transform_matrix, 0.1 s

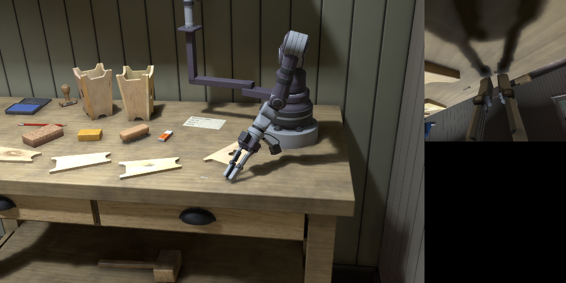R 303 -31 20, 67 -24 -70, 33 94 -1, 8. Camera 1243 511 648, -76 -48 -44, -52 85 -4
matrix: -0.665 0.330 0.670 0.303 0.225 0.944 -0.242 -0.031 -0.712 -0.010 -0.702 0.020; gripper: 0.008

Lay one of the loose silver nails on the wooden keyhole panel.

matrix: -0.623 0.315 0.716 0.303 0.206 0.949 -0.238 -0.027 -0.754 0.000 -0.657 0.014; gripper: 0.009
